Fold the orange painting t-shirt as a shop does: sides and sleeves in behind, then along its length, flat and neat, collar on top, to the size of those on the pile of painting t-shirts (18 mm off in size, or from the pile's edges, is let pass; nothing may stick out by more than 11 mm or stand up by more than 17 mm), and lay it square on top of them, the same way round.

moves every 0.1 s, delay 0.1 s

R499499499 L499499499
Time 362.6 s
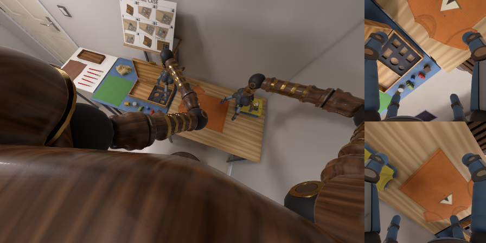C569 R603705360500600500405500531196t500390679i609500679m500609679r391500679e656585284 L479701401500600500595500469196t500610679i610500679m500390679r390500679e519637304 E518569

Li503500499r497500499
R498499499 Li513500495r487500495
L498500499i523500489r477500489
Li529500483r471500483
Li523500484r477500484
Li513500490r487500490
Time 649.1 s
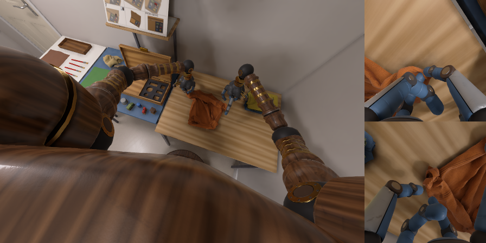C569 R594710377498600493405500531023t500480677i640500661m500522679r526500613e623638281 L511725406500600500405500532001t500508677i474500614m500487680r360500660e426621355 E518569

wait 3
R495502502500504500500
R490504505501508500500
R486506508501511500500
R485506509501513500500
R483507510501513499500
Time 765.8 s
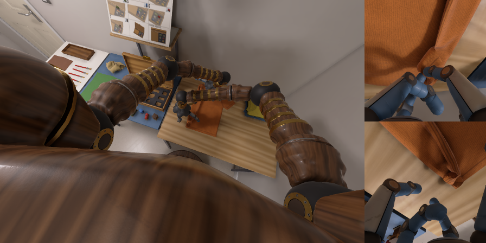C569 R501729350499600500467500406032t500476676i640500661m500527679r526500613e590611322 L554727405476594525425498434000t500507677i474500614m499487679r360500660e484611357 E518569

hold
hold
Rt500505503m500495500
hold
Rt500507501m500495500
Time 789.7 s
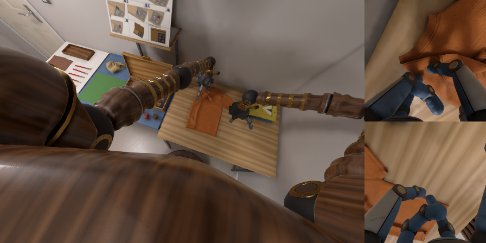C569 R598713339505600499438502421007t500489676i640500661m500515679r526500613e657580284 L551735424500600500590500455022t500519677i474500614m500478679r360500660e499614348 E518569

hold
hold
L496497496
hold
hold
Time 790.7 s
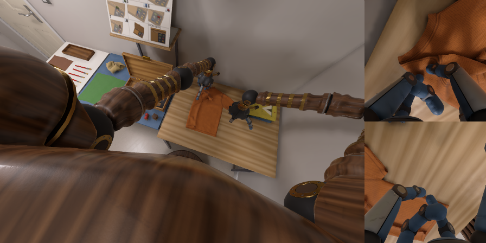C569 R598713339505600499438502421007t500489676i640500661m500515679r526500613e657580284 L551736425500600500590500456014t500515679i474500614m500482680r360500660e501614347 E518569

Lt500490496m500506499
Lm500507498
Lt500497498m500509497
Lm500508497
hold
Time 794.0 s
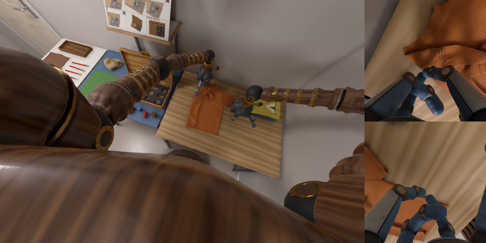C569 R598703339505600499438502421007t500489676i640500661m500515679r526500613e659572283 L546722426500600500590500456000t500506676i474500614m500490679r360500660e473613360 E518569

L498499497
R498500496 L497499495 B503500500
R496500492 L496499492 B507500500
R496499491 L495499491 B510500500
R496500490 L495500490 B511500500
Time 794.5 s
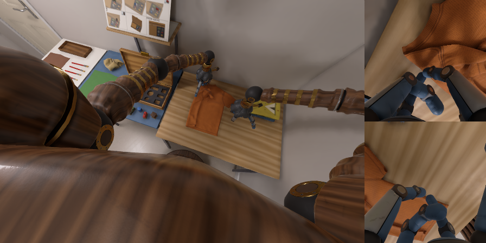C569 R597703337505600499438502421007t500489676i640500661m500515679r526500613e659573283 L546722424500600501590500456000t500506676i474500614m500490679r360500660e471613360 E518569

R496500489 L495499489 B512500500
R495499489 L495498489 B511500500
R496498491 L496498491 B509500500
R497499494 L497499494 B505500500
R498499497
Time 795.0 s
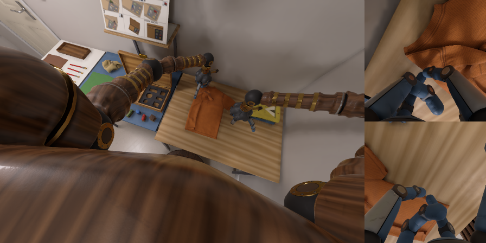C569 R596703331505600499438502421007t500489676i640500661m500515679r526500613e660573280 L544722418500600500590500456000t500506676i474500614m500490679r360500660e464615359 E518569

hold
hold
hold
hold
Lt500507502m500495501
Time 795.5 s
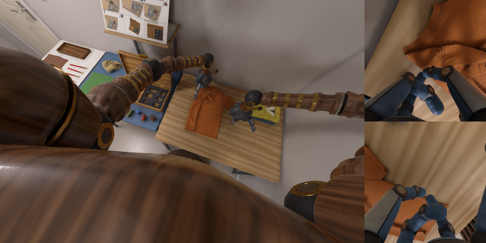C569 R595703332505600499438502421007t500489676i640500661m500515679r526500613e660573281 L544722419500600500590500456000t500506676i474500614m500490679r360500660e464616360 E518569

Lt500510503
Lt500510503m500495501
Lt500510502m500495501
Lt500510502m500495501
R499499499 Lt500509501m500495500
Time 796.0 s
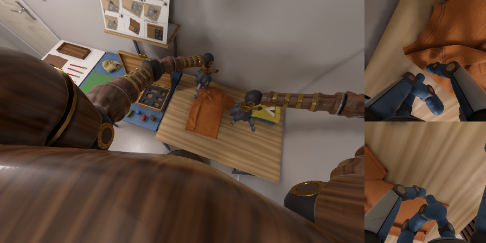C569 R595703332505600499438502421007t500489676i640500661m500515679r526500613e660573281 L544722418500600500590500456016t500519679i474500614m500484680r360500660e464616360 E518569

Lt500504499m500495500
Lt500500498m500495500
Lt500497497m500495500
Lt500497497
Lm500498499
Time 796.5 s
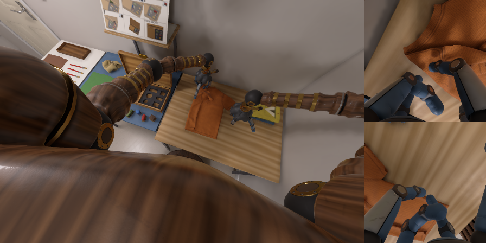C569 R595703331505600499438502421007t500489676i640500661m500515679r526500613e660573280 L544722418500600500590500456026t500523677i474500614m500477679r360500660e464616360 E518569

hold
hold
Lt500500501
hold
L499500500
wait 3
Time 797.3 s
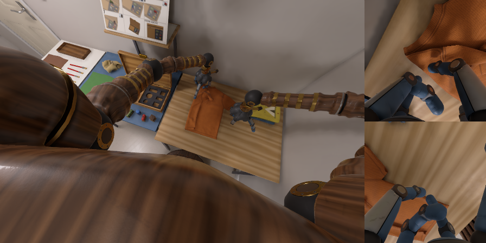C569 R595703331505600499438502421007t500489676i640500661m500515679r526500613e660573281 L544722419500600500590500456027t500521677i474500614m500475679r360500660e464616360 E518569

L503499498
L507500497
L508502496
L507503496
L506505496
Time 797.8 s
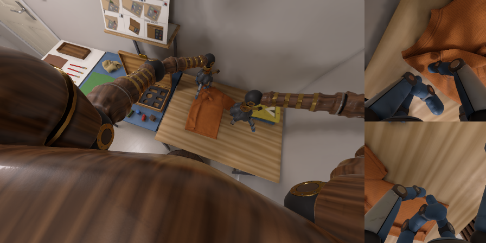C569 R595703331505600499438502421007t500489676i640500661m500515679r526500613e660573281 L547723418500600500590500456027t500521677i474500614m500475679r360500660e467616359 E518569

L503507497
L501508498
L500508498
L499505499
hold
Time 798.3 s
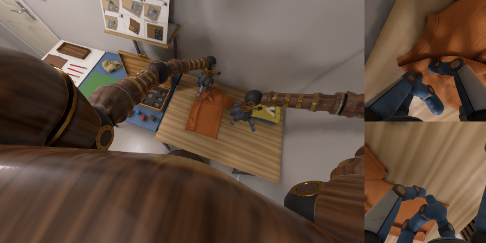C569 R595703331505600499438502421007t500489676i640500661m500515679r526500613e660573281 L549727417500600500590500456026t500521677i474500614m500476678r360500660e472617358 E518569

hold
L498499499
Lt500495503m501505500
hold
Lt500495502m501505500
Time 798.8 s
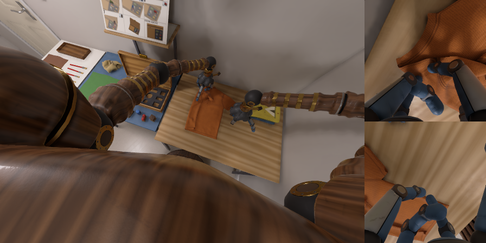C569 R595703332505600499438502421007t500489676i640500661m500515679r526500613e660573281 L549727417500600500590500456022t500519679i474500614m500478678r360500660e472617357 E518569

Lt500490498m500505500
Lt500487496m500505500
Lt500489496m500505500
Lm500505499
Lt500498498m500506499
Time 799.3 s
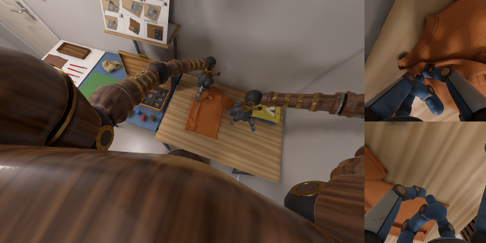C569 R595703332505600499438502421007t500489676i640500661m500515679r526500613e660573281 L549727417500600500590500456001t500505676i474500614m500484679r360500660e472617357 E518569

Lm500506498
Lt500498498m500507498
Lm500508497
Lm500508497
hold
L499498499m500508496
L498495499
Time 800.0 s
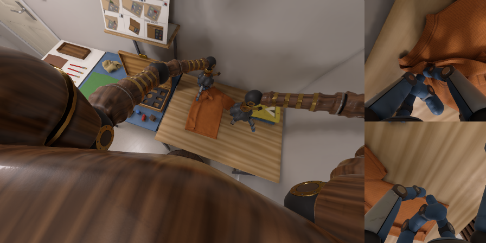C569 R595703332505600499438502421007t500489676i640500661m500515679r526500613e660573281 L549727417500600500590500456000t500507677i474500614m500487679r360500660e472617358 E518569

L496493499499499499500
L495492499
L493493500
L491495501
L490496502
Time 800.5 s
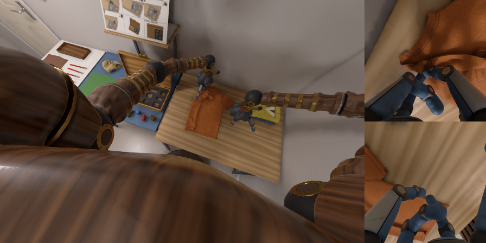C569 R595703331505600499438502421007t500489676i640500661m500515679r526500613e660573281 L547724418501600500590499456000t500507677i474500614m500487679r360500660e468617358 E518569

L491497502
L493498501
L495499500
hold
hold
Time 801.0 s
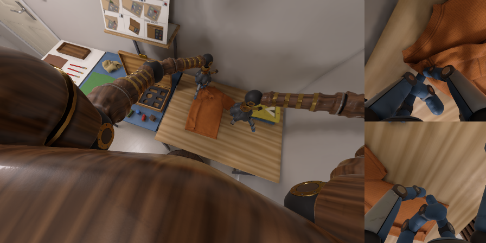C569 R595703331505600499438502421007t500489676i640500661m500515679r526500613e660573280 L544724419501600499590499456000t500507677i474500614m500487679r360500660e465617359 E518569

hold
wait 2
L497499500e505496501
L494499501
L492500502
L491501501
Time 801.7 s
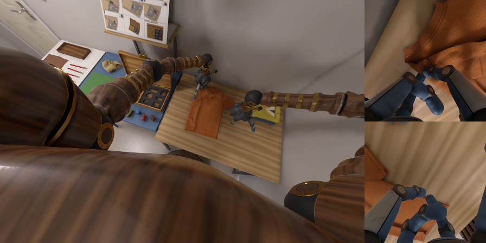C569 R595703331505600499438502421007t500489676i640500661m500515679r526500613e660573281 L542724419500600500590499456000t500507677i474500614m500487679r360500660e464616360 E518569

L491502501
L491502502
L491503503
L492503502
L494504501
